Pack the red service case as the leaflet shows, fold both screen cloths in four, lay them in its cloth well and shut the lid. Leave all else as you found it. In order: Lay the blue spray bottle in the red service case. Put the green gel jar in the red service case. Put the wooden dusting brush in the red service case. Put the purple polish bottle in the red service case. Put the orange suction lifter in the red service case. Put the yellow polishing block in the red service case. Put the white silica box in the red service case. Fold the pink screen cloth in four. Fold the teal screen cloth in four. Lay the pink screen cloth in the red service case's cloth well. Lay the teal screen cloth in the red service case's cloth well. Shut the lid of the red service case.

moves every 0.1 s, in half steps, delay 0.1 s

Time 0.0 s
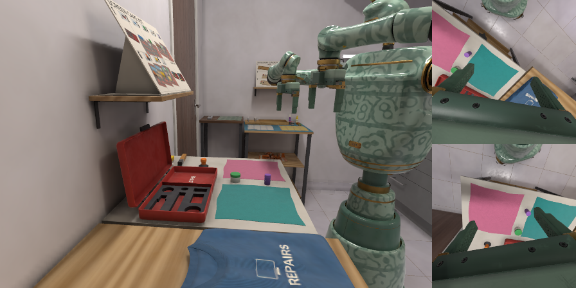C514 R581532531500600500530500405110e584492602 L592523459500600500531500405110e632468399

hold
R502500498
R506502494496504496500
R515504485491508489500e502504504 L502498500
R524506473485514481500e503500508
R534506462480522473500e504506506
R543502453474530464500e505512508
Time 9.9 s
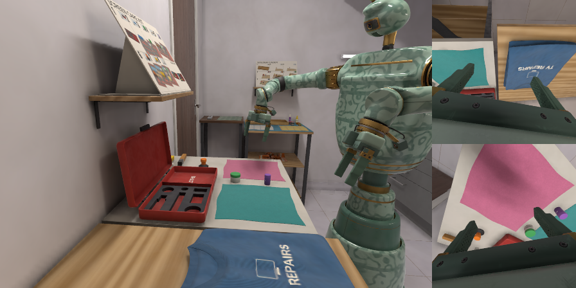C514 R548568550481598494565508424110e594501615 L585564400462592495476484404110e670500371

L557518486505476476500e510502499
L543512491503482480500e506502498
L526508496503488486500
L512504499
L504500498
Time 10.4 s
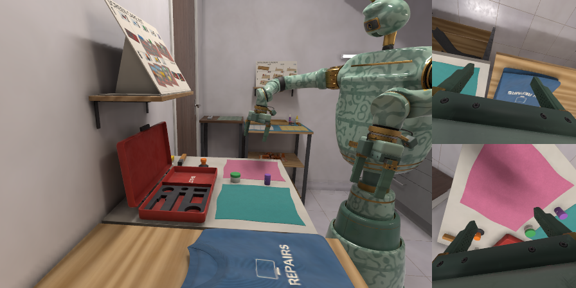C514 R548568550481598494565508424110e594502615 L597568397481598494492492401110e673501371

hold
hold
hold
B501500500
B504501499
B508501498
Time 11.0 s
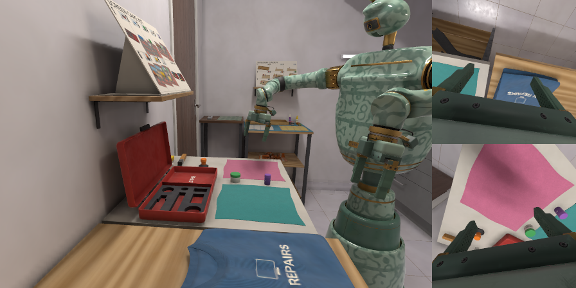C514 R548568550481598494565508424110e594502615 L597568397481598494492492401110e673501370

L500500500 B512501498
B515502498
B518502497
B520502496
B523503496
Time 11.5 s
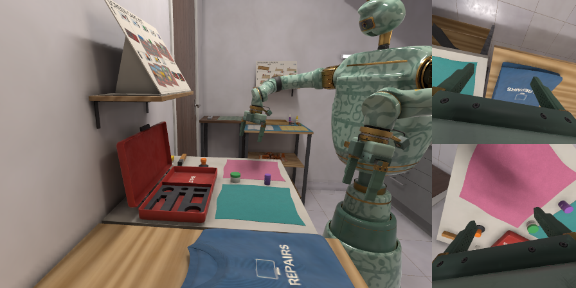C514 R541568547481598494564508423110e589502613 L589568395481598494491492401110e665501368

B525503496
B526503495
B527504495
B528504495
B529503495
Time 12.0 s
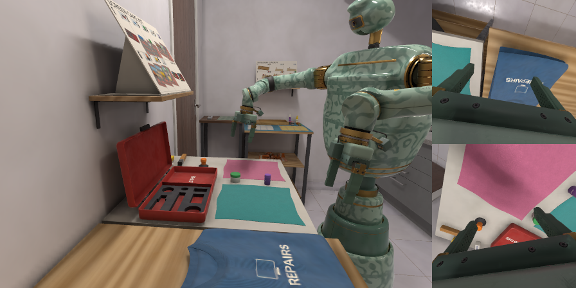C514 R530568544481598494563508422110e578502609 L575568391481598494489492401110e650501362

B528503495
B527503495
B527503495
B525503496
B522503496
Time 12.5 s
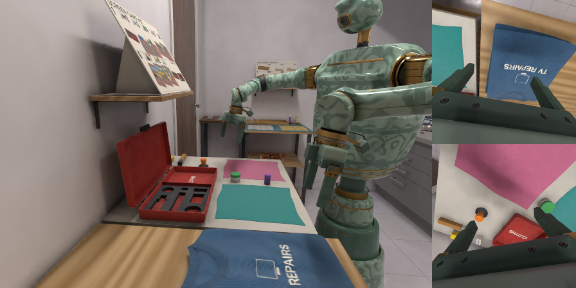C514 R517568541481598494561508421110e565502604 L559568386480598495487492401110e633501356

B520503496
B518502497
B515502498
B512501498
B508501498
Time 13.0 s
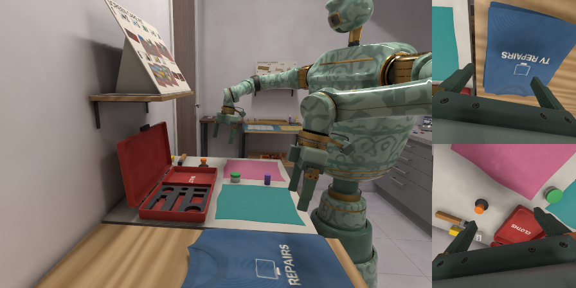C514 R507568538481598495560508420110e557502601 L547568383481598495486492401110e621501352

B505501499
hold
hold
hold
hold
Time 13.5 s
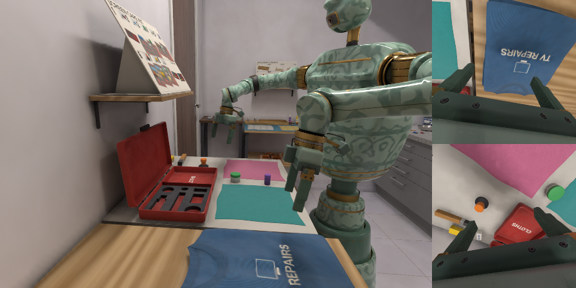C514 R505568538481598495560508420110e555502601 L545568383480598495485492401110e619501351

hold
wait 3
R500498500e500506502 L500498500e500506498
Re500510502 Le500510498
Re500512504 Le502512496
R500496500e498512504 L502496500e502512496
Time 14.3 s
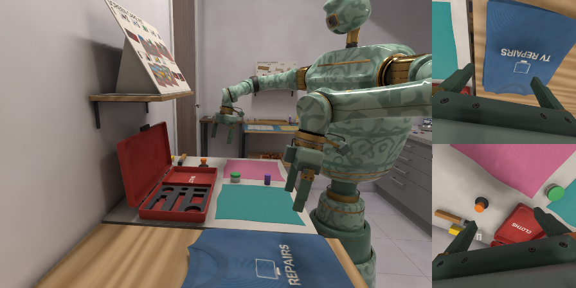C514 R505568538481598495560508420110e555503601 L545568383480598495486492401110e619502351

Re498516504 Le500516496
Re498518504 Le500518496
Re498520504 Le500520496
Re498522504 Le500522496
Re496522504 Le498522496
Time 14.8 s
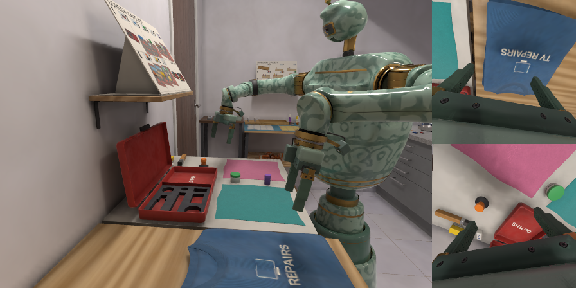C514 R505568538481598495560507420110e555507602 L545568383480598495485492401110e619507350

Re496524504 L500498502e498524494
Re496526504 Le498526494
Re494526504 Le498526494
Re494530502 Le498530494
R500498500e494528502 Le496528496
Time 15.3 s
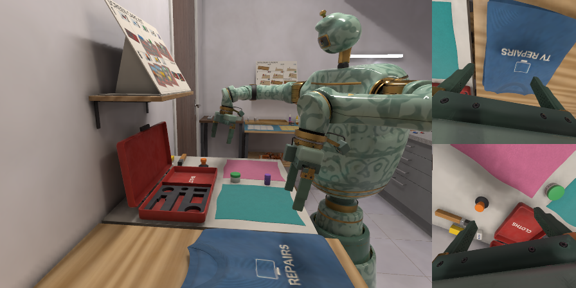C514 R505568538481598494560507420110e553514603 L545568383480598495485492401110e618514348

Re494524502 Le496524496
R500500502e494524502 Le496524496
Re492524500 Le496524496
R500500500e492524500 Le494526496
Re490524500 Le494526496
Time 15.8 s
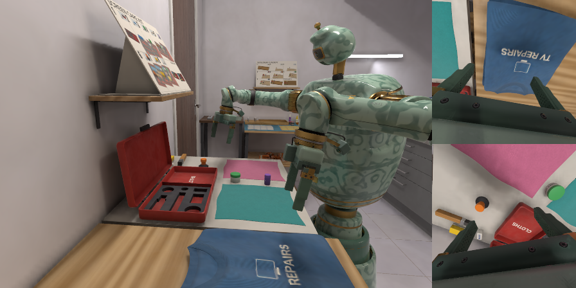C514 R505568538481598494560507420110e552521604 L545568383480598495485492401110e617521347

R500500500e490528500 L502500500e492528496
Re488532498 Le492530496
Re488530498 L500500500e490528496
Re488528498 Le490528496
R500500500e486530498 Le488530496
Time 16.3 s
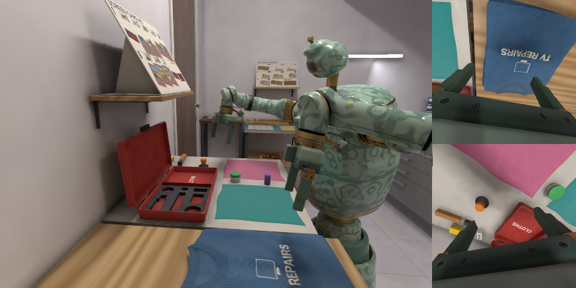C514 R505568538481598494560507420110e549529604 L545568383480598495485492401110e615529346

Re486530496 L500500500e488532496
R500500500e488526496 Le488526496
Re488520496 Le490520498
R500500500e490518496 L502502500e490518498
Re490514496 Le492516498
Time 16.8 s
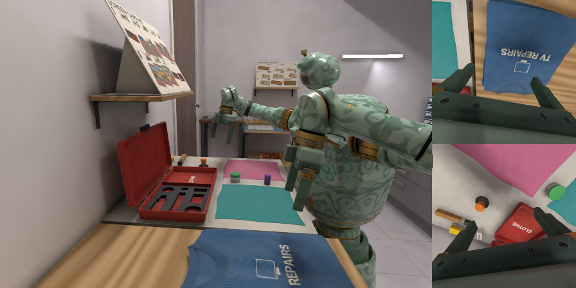C514 R505568538481598494560507420110e546537603 L545568383480598495485492401110e612536345

R500502500e492512498 Le492512498
Re494508496
L500500500
R502500500502500502500
Re496506498 Le496508500
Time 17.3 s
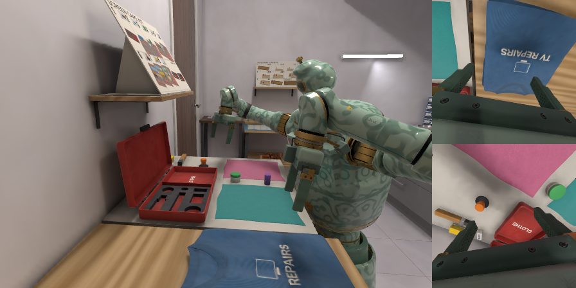C514 R505568538481598494560507420110e545539602 L545568383480598495485492401110e611539345

hold
hold
hold
hold
E500502
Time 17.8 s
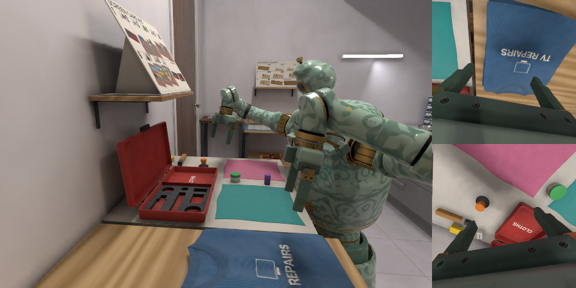C514 R505568538480598495560508421110e544540602 L545568383480598495485492401110e611540345

E498519
E496547
E494576
E492590
E493583
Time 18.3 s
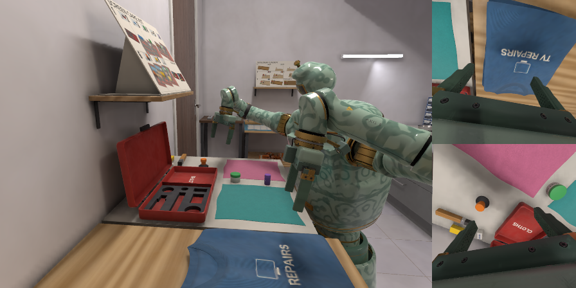C514 R505568538480598495560508421110e544540602 L545568383480598495485492401110e611540345

E495556
hold
hold
hold
hold
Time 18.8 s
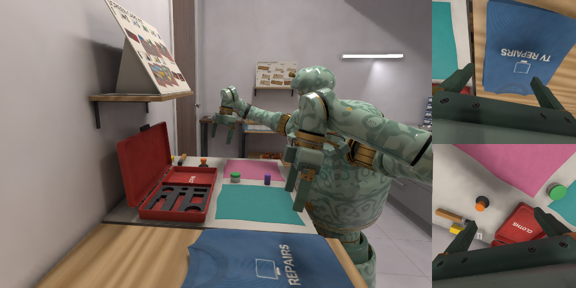C514 R505568538480598495560508421110e544540602 L545568383481598495485492401110e611540345

hold
hold
R492504506506490502500 L485496515500500506492
R480510513514478505500 L467490531502500512500
R469516519522464509500 L444484552503500518500
R461520524530452511500 L427480567505500522500
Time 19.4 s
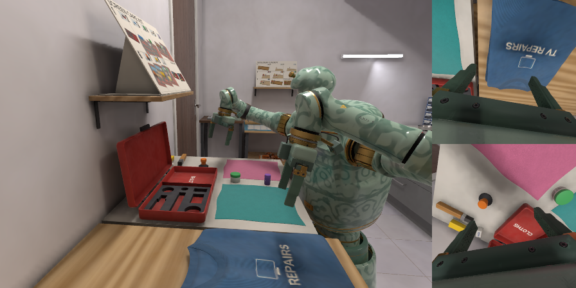C514 R503569539479598499566513426110e543541602 L541567386476597496486492401102e607539345

R453522528535446513500 L415476577505500526500
R451522528536444511500 L409472582505500530500
R453524528540444508500 L409472586507500532500
R453522528542444508500 L409472584507502532500
R453522528544446506500 L409472582505502530500
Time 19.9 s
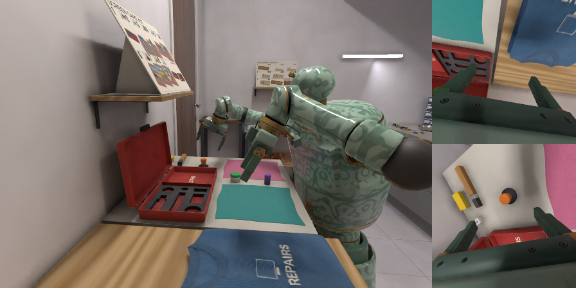C514 R489577547464591518590539482110e540545600 L516560409452587500488494401102e586536353

R451522528544448504500 L411470584505500530500
R451520528546450502500 L411470584507500532500
R453520526548450500500 L409470586507502532500
R453522526550452498500 L409470584505502532500
R453522528552454496500 L411470584505500532500
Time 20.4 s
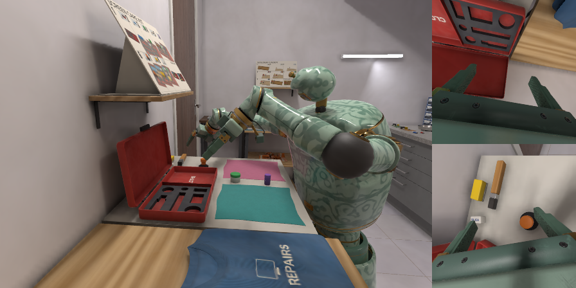C514 R475583555449579535583534544110e538553598 L490553432430571505489496401102e565536367

R455520526552458494500 L413468584505500532500
R459516522550462494500 L413468584505500532500
R467512517538470496500 L413468582507502532500
R478510513526478499500 L413468582507502532500
R490504506514488499500 L413468582505500532500
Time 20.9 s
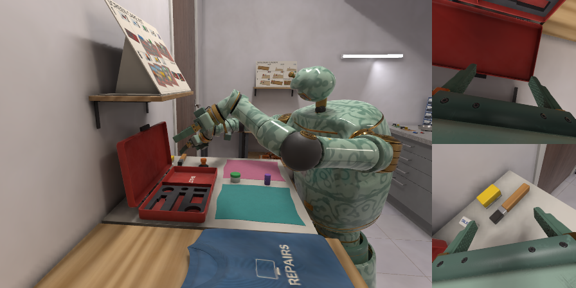C514 R464588561438564546562503578110e537558597 L466545455413549509489498401102e550540388

L415470579505500530500e470504589
L417472575505502528500e478500589
L422476563503502526500e485502587
L438488541503500518500e491502570
L455500518
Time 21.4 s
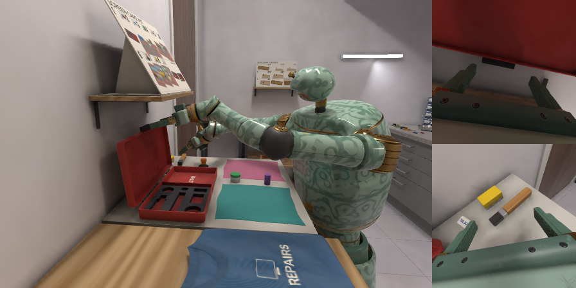C514 R463588562437562547560500580110e537559597 L443538475404527511489500401102e542541413

L474504503
hold
R502498500
hold
hold
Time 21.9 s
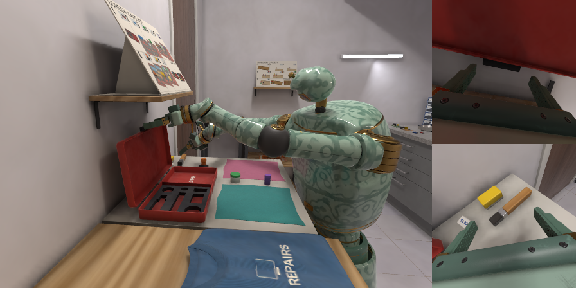C514 R463588562437562547560500580110e537559597 L439539476404525511489500401102e541541420

L502498500
L494502504
L482508511
L473512513
L470510509498502502500
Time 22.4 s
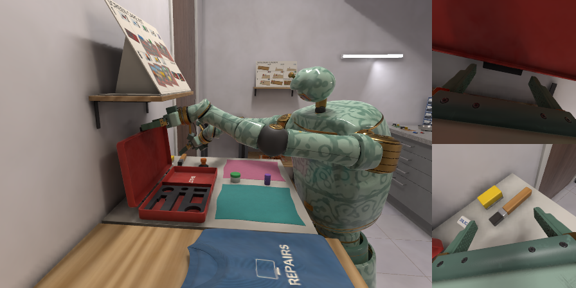C514 R463589562437562547560500580110e537559597 L436541478404525511489500401102e541541423

L480506503
L492500500500500500500
L500498500
hold
hold
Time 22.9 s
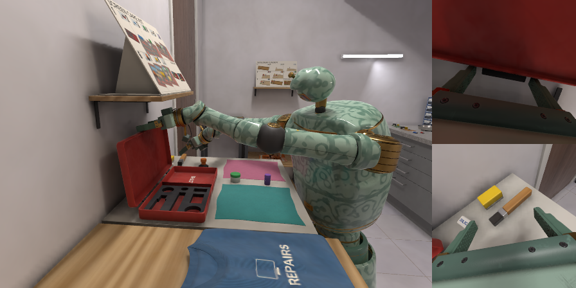C514 R463589562437562547560500580110e537559597 L432542479404525511489500401102e542541429

hold
hold
hold
hold
L502498500500500500468
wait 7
L518496499500500496500
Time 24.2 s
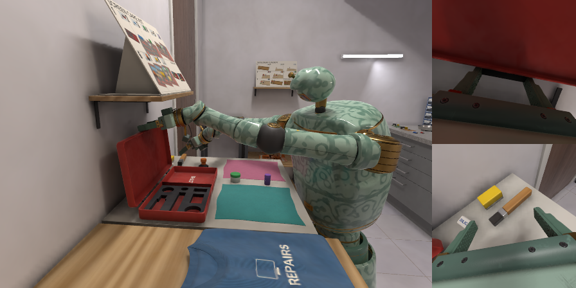C514 R463589562437562547560500580110e537559597 L432542478404525511489500401080e542541429

L538494496500500492500
L558494494499500486500
L574498493497502482500e502490442
L584502491497502480500e504490442
L586508491497500480500e506494450
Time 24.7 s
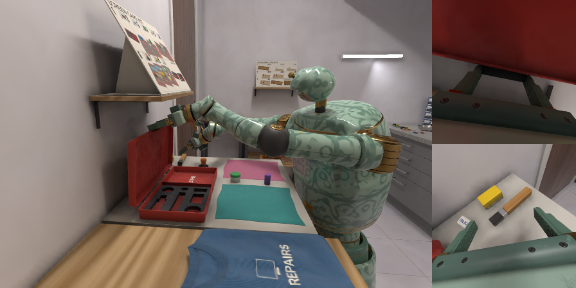C514 R463589562437562547560500580110e537559597 L443541477407534511489501401080e542541418

L586516491497500478500e504496460
L586522491497500478500e506498462
L584530491497500478500e507498466
L582536493497500476500e507498470
L578544493497500476500e505500474
